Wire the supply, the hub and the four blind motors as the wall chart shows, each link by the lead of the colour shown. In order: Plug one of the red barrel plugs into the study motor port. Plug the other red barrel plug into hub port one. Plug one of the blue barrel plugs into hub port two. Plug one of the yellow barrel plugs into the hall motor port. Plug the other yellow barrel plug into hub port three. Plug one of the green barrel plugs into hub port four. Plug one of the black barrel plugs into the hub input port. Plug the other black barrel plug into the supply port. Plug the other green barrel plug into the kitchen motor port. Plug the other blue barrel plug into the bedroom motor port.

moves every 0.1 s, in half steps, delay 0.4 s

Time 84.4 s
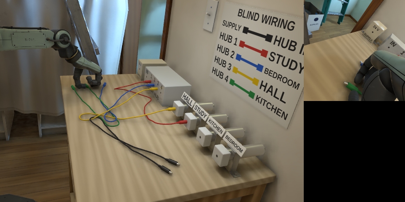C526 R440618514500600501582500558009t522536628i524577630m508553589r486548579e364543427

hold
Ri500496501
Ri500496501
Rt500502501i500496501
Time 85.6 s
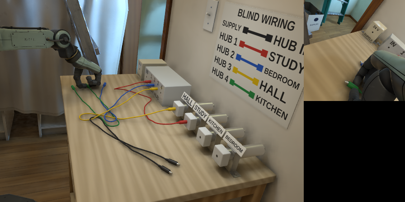C526 R440618514500600501582500558000t522542628i525568629m508553588r486548579e364543427

R499488498496500505500m500500496r500501497
R500474500493498508500m500500496r500501497
R501466502493500510500i504481488m500500496r500501497
R501468502494500509500
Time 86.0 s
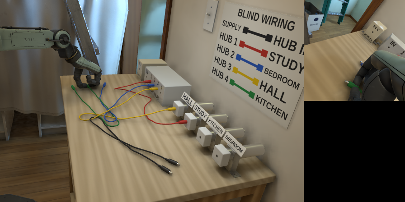C526 R440618513500600500582500558000t522545627i525568630m508553582r486548574e364543427

R501476502495500506500m500501498r500501498
R501488502
Rr500502498
hold
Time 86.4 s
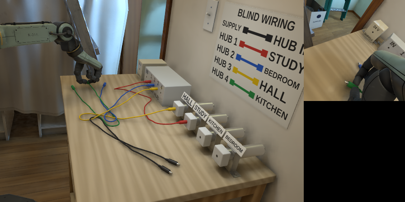C526 R440612513494600496581507558000t522544627i525567630m508553577r486550570e365543429

hold
R508490494498502504500
R518480491496506508500
R532468486494516512500
R546462478492526516500
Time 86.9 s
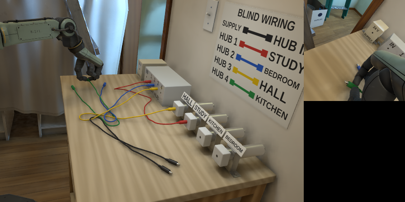C526 R440610513492600494581510557000t522544627i525567630m508554576r486552567e367543430

R558468471494542515500
R567480466497556512500
R569490462498566511500
R573494460500572510500
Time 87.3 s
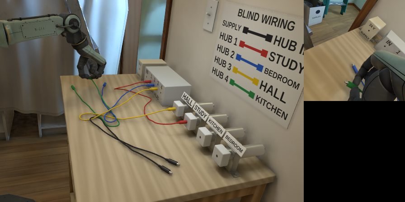C526 R443606511486599493584516552000t522544627i525567630m508554576r486552567e369543433

R573496460502574506500
R573498460502574506500
R573498460504574505500
R571496461504574505500
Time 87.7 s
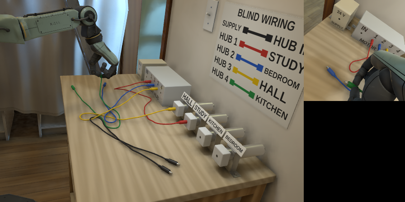C526 R456601504473596499595526516000t522544627i525567630m508554576r486552567e378543441

R571496461505572504500t503518491i504481487
R569498462507572502500
R568498464507572502500
R567498466506568501500
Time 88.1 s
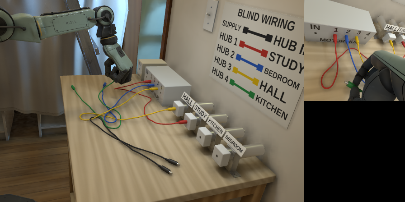C526 R472600497473594518587532464000t522544627i525567630m508554576r486552567e388541446

R566506475502556503500
R560516487500540507500
R553522500499520508500
R547528509497504510500
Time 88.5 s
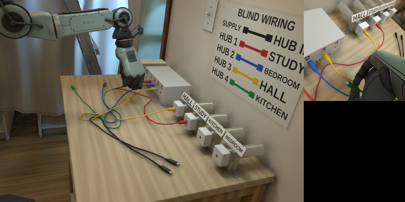C526 R488599489485592536554538425000t522544627i525567630m508554576r486552567e400538450

R534524512496496508500
R522516509496496505500
R511508504497498502500
hold
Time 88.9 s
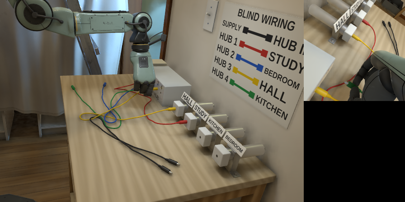C526 R502602486492591541526541413000t522544627i525567630m508554576r486552567e415531454

hold
hold
R505500504
R512498506502500499500
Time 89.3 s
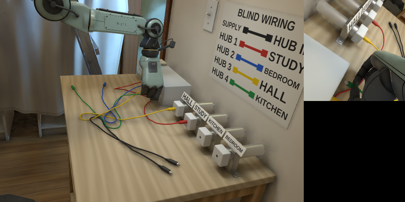C526 R508607488487591539526541412000t522544627i525567630m508554576r486552567e426524458

R515498506
R515498506500498497500
R514498505
R512498506
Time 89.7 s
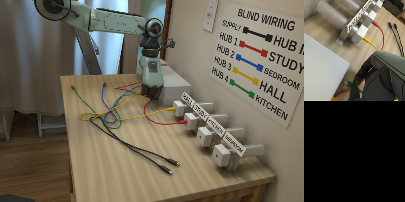C526 R508607488487591538526540412000t522544627i525567630m508554576r486552567e426523459

R514496509
R517494512t503517492i504480486
R521494514
R525494516
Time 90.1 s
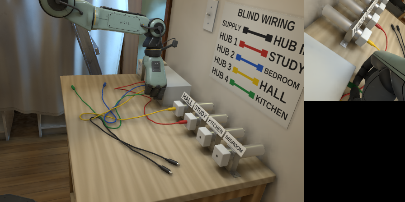C526 R511606489488591539527541413000t522544627i525567630m508554576r486552567e429521460

R522494513
R513498508
R508496504
R501496502
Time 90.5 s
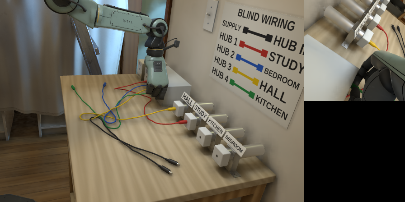C526 R513606490487591539526541412000t521545628i525567630m508554576r486552567e432518461

hold
hold
R501498502t504513494i503484490
Rt501504498i500494497
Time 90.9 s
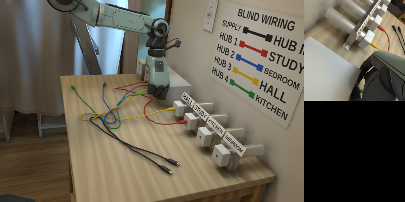C526 R514606490488591539527541413000t520545628i525567630m508554576r486552567e433518461

R500500500t500499500i501500500
Ri501500500
Ri501501500
R500498500t500500499
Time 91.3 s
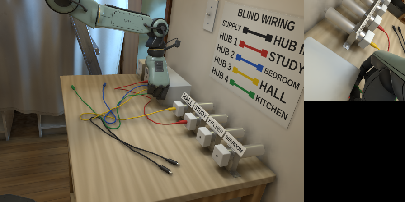C526 R514606490488591539527541413000t521544628i525567630m508554576r486552567e432519461

R499492496t500497499i500503499
R497484492t501492501i499507499m500499504r500498503
R484480489502502496500t501494501i498507500m500498508r500497507
R471478485502504493500t501497501m500498509r500497508
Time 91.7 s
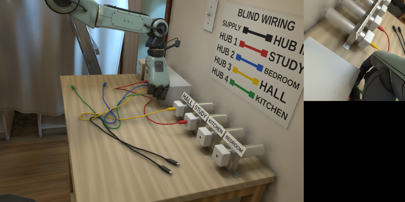C526 R514606490488591539527541413000t520543628i525569631m508554576r486552567e432519461

R461478482502504493500i499501500m499500507r500499507
R459478483504504492500m499501505r500500505
R462484486504504492500
R477492493m500500502r500500502
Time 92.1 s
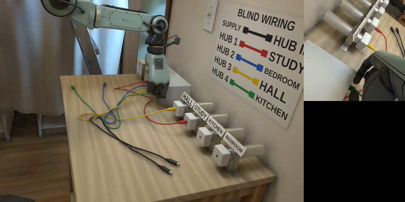C526 R512603489490591539527541413008t521536628i524576630m508552580r486550571e428522459

hold
R500502500500500500500
hold
R500500500
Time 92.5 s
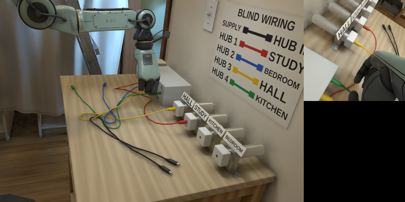C526 R504598485497591542527541413009t522536629i523577631m508552588r486549578e415531453

R500498500
R500498500e501510502
Re501520502
Re501528502
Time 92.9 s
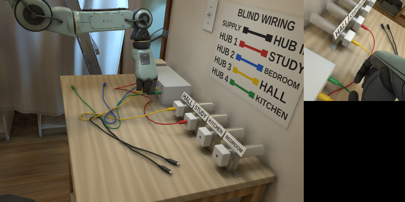C526 R503598485497591542527541413009t522536629i523577631m508552589r486549579e413532453

R500498500e501530502
Re503534500
Re504536502
Re504538502
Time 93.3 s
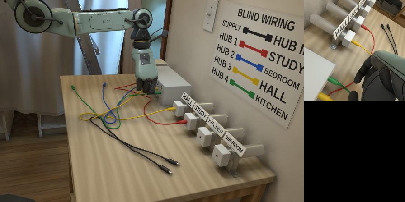C526 R504598485498591542527541413009t522536629i523577631m508552589r486549579e413534453

Re507536502
Re507534502
R500500500e507530502
Re507526502
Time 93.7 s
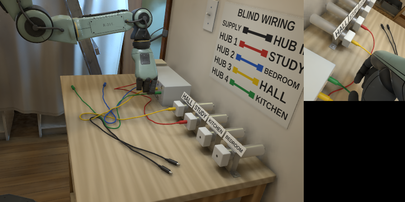C526 R503598485498591542527541413009t522536629i523577631m508552589r486549579e413542453

Re507522502
R500502500e505518504
Re504510502
hold
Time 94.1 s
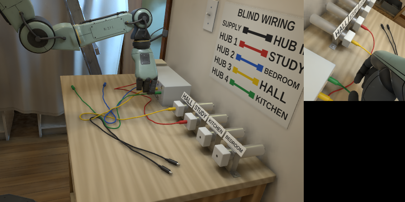C526 R503598485498591542527541413009t522536629i523577631m508552589r486549579e414549453

R500500500
hold
hold
R501502482497506500500
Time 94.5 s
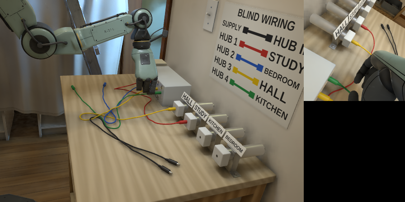C526 R503598485497591542527541413009t522536629i523577631m508552589r486549579e415553454

R501502459497514500500
R503500425496522498500
R506500395495528496500
R508500381493532498500
R507502377493534498500
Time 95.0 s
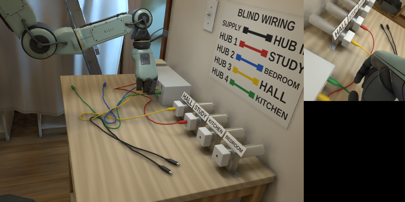C526 R504598483498591541526540412009t522536629i523577631m508552589r486549579e415553453

R507502377493536498500
R507502377492536499500
R508500376490536500500
R508500376490536500500
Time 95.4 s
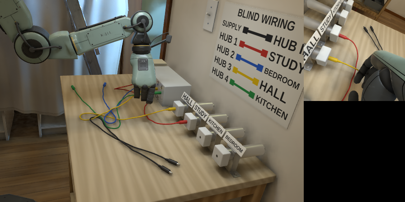C526 R505598462508592538508537407009t522536629i523577631m508552589r486549579e414555447

R511500376492536499500
R510502377492534499500
R509506383490532503500
R508510396488530504500
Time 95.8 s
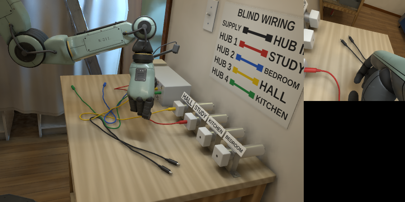C526 R507599434518594529483532407009t522536629i523577631m508552589r486549579e415556439

R506526425484524505500
R504542456480514507500
R504540482483506508500
R503530498488502507500
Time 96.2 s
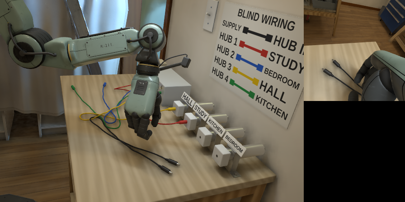C526 R509599407524595518459527413009t522536629i523577631m508552589r486549579e420553431

R501516502492500503500
hold
hold
hold
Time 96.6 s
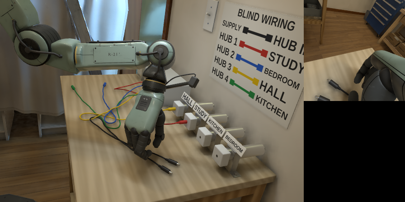C526 R510607394520598505447515416009t522536629i523577631m508552589r486549579e426549429

R511504494504500505500
R522510486507500510500
R529514483508502511500
R528516481508502511500
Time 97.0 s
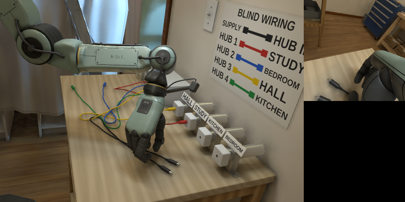C526 R510609394519598502447512416009t522536629i523577631m508552589r486549579e426549429

R527512482508500511500
R519514488503500510500
R507516492494500509500
R496514491494500505500
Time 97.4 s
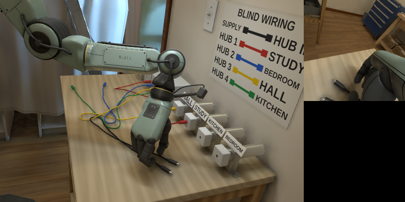C526 R514611392513599506446512417009t522536629i523577630m508552589r486549579e434543427

R490506487497500502500
R484502482
R481500479
R486504485
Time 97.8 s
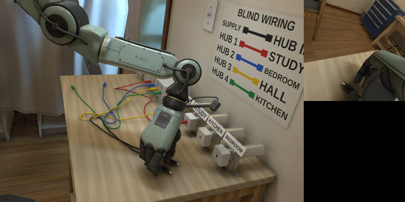C526 R517615389505600507444509417009t522536629i523577630m508552589r486549579e446531424

R498508497
R502512503
R505510506
R502506506
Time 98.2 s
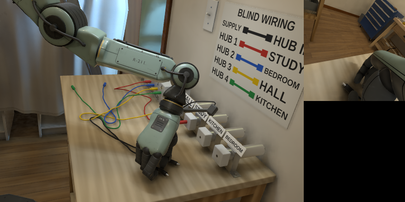C526 R514616385503600506444507417009t522536629i523577630m508552589r486549579e444533423

hold
R500506503500500500500i500500501
hold
hold
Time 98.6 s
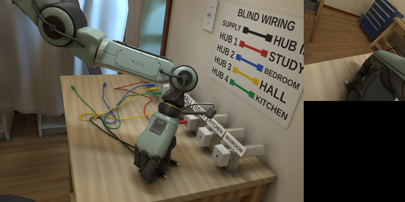C526 R514617385504600506444507417009t522536629i523577630m508552589r486549579e445533423

Rt500504500i500497501
Ri500496501
Ri500496501
Rt500502500i500496500
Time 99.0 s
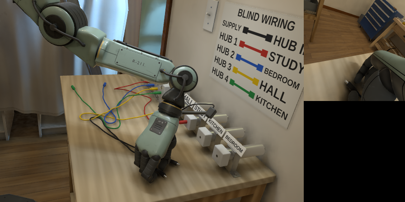C526 R514617385504600505444506417009t522536629i524577630m508552589r486549579e445532423

Ri501495500
Rt500502500
R501504502t500503500i500496501
Rt501500499i500500501
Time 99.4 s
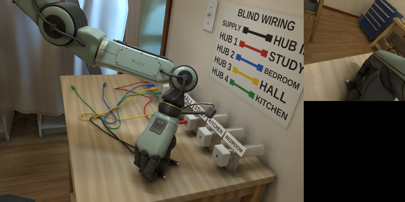C526 R514617385504600505444506417004t522540629i524574630m508552589r486549579e445532423

Rt501508495i501493496m500500498r500500498
Rt503516491i503486491m500500496r500500496
Rt503519490i504483490
Rm500500496r500500497
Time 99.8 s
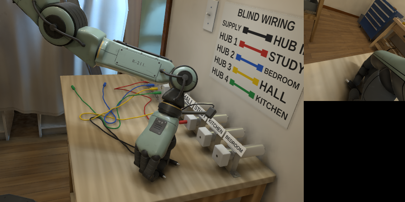C526 R514617385504600505444506417000t522541629i525569630m508552589r486549579e445532423

R500498500502500499500t503518491i504482490m500500496r500500497
R500494500503500498500m500500496r500500497
R500482500506500495500i504482489m500500496r500501497
R497468500509500496500m500500496r500501497
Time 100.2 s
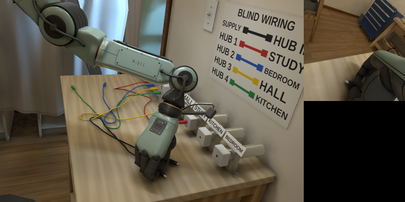C526 R514618385504600505444506417000t522544627i525568629m508552585r486549576e445532423

R497466500511500494500
R499472498510500493500i504482488m500501497r500501497
R502482499
hold
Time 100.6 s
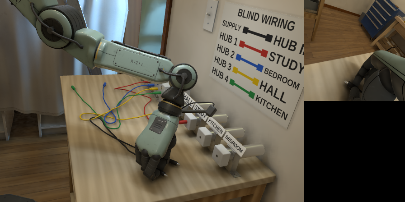C526 R515616386506600508444510417000t522544627i525568630m508552580r486549572e442535423

Rm500501499r500501499
hold
hold
R498492507503500498500
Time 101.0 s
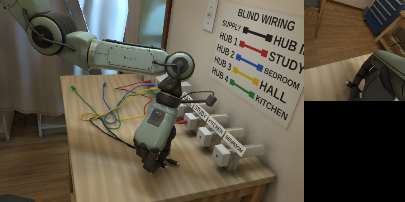C526 R514609386510599514445517418000t522544627i525568630m508553576r486550569e438539422

R495484514506498495500
R491472532508496494500
R487462552511494492500
R482466579508488491500
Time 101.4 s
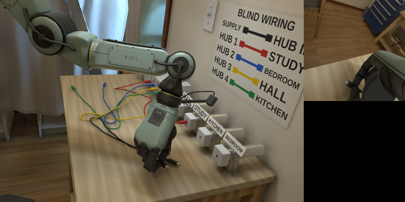C526 R515609386510599514445517418000t522544627i525568630m508554575r486551568e438539422

R478478600500482493500
R476490614494478495500
R474496621492476496500
R473498623492476496500
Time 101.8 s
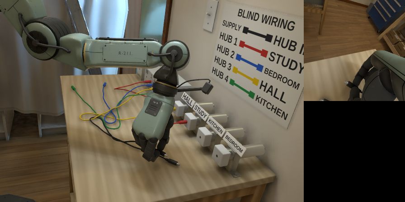C526 R513603393514597520448525418000t522544627i525567630m508554575r486551568e432544424

R473498623492476496500
R472498622492476493500
R474498621492474493500
R474498621492474493500
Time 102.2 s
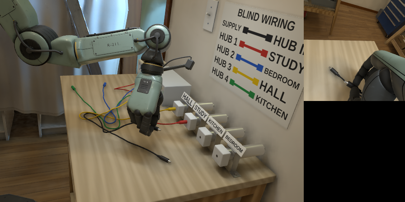C526 R508600417516597519463524410000t522544627i525567630m508554575r486551568e421552435

R475498622494476492500
R474498621495476494500
R474498621495474494500
R474498621496474491500
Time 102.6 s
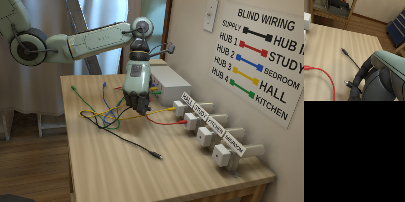C526 R502599444517597515482518403000t522544627i525567630m508554575r486551568e412556445

R474496621496474491500t502517491i504481487
R474496621496474491500
R475498619496474491500
R477500618498476491500
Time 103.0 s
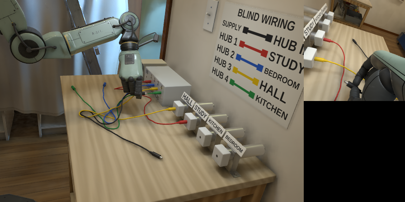C526 R496599471520597513502513401000t522544627i525567630m508554575r486551568e406558454

R476500614498478491500
R482502579501486494500
R493500530502494499500
hold
